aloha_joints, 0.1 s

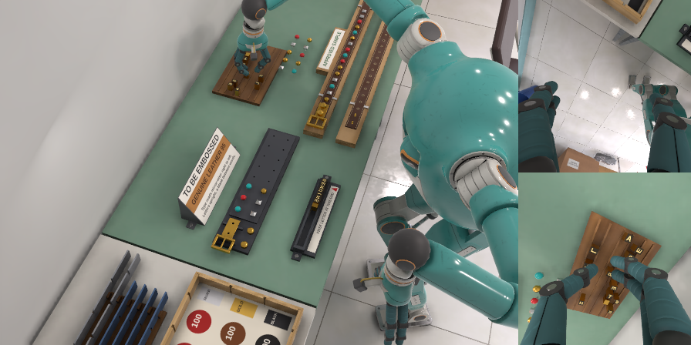R joints 129 89 -107 95 105 -75 27, 536 -392 85, 4 -1 -100, 100 2 4, 18, tips 0 -18 145, 12 16 146, -12 17 147. L joints -22 95 79 109 -72 115 -66, 330 480 235, 0 0 -100, 0 -100 0, 126, tips 0 75 145, 12 -74 147, -12 -74 147. Torso joints 367. Base. Camera 634 978 1394, -5 -60 -80, -100 9 0
[-0.376, 1.664, 1.377, 1.895, -1.255, 2.013, -1.155, 1.00, 0.000, 0.075, 0.145, 0.012, -0.074, 0.147, -0.012, -0.074, 0.147, 2.247, 1.562, -1.873, 1.655, 1.829, -1.301, 0.468, 0.14, 0.000, -0.018, 0.145, 0.012, 0.016, 0.146, -0.012, 0.017, 0.147, 0.367, 0.000, 0.000, 0.000]

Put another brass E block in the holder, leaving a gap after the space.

[-0.376, 1.664, 1.377, 1.895, -1.255, 2.013, -1.156, 1.00, 0.000, 0.075, 0.145, 0.012, -0.074, 0.147, -0.012, -0.074, 0.147, 2.187, 1.571, -1.857, 1.517, 1.843, -1.297, 0.315, 0.14, 0.000, -0.018, 0.145, 0.012, 0.016, 0.147, -0.012, 0.017, 0.147, 0.367, 0.000, 0.000, 0.000]
